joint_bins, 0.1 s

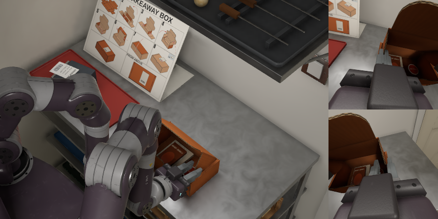R joints -26 42 50 104 27 -87 9, 474 -97 110, 95 -3 -30, -4 -100 -2, 24. L joints -25 26 74 84 26 -77 3, 483 93 107, 96 1 -29, 2 -100 2, 2. Torso joints 804. Base. Camera -165 -621 1311, 46 47 -75, 71 -71 0

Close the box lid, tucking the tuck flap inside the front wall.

138 116 130 142 113 129 130 65 128 128 128 128 128 128 128 1 128 128 128 128
